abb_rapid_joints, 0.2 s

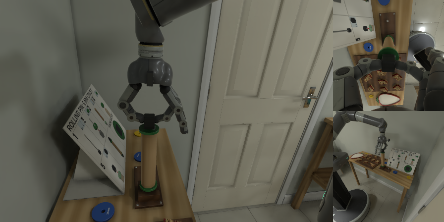R joints -76 51 -80 97 24 93 89, 558 229 283, 0 0 -100, -64 -77 0, 24, tips 0 -25 157, 30 95 176, 0 22 159, -30 94 177. Torso joints 855. Camera 192 526 526, 65 -64 -41, -68 -73 5
MoveAbsJ [-76.2,51.4,-80.4,97.0,24.1,93.1,88.6], vmax, fine, tool0;
g_MoveTo 23.7;
Set_thumb [0.0,-24.9,157.0];
Set_index [30.3,94.8,175.7];
Set_middle [0.0,22.1,159.0];
Set_ring [-30.3,94.1,176.7];
Set_torso [854.7];

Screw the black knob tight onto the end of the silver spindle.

MoveAbsJ [-76.5,53.3,-82.3,97.0,25.1,95.1,95.2], vmax, fine, tool0;
g_MoveTo 23.2;
Set_thumb [0.0,-26.5,157.1];
Set_index [30.3,94.4,175.9];
Set_middle [0.0,22.1,159.1];
Set_ring [-30.3,94.0,176.8];
